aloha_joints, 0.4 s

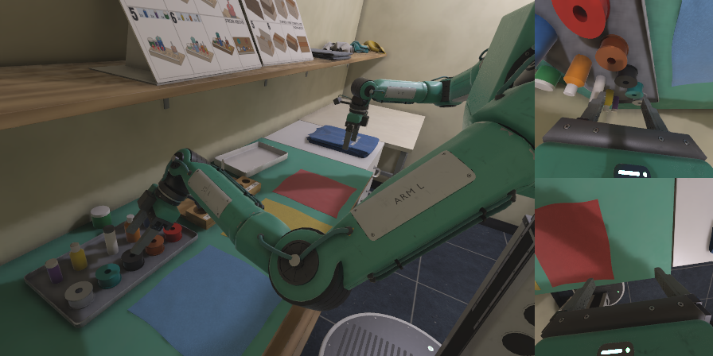R joints 30 67 -44 121 -113 91 -135, 447 -367 162, 0 0 -100, 0 -100 0, 110. L joints 38 30 -39 74 5 -86 83, 715 426 80, 32 55 -77, -86 51 1, 66. Torso joints 735. Base. Camera 237 743 546, 39 -79 -48, -86 -49 10
[0.660, 0.529, -0.682, 1.291, 0.083, -1.507, 1.444, 0.60, 0.521, 1.171, -0.760, 2.109, -1.968, 1.580, -2.363, 1.00, 0.735, 0.000, 0.000, 0.000]

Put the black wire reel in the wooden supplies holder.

[0.662, 0.520, -0.680, 1.225, 0.078, -1.447, 1.440, 0.60, 0.521, 1.171, -0.760, 2.109, -1.968, 1.579, -2.363, 1.00, 0.735, 0.000, 0.000, 0.000]
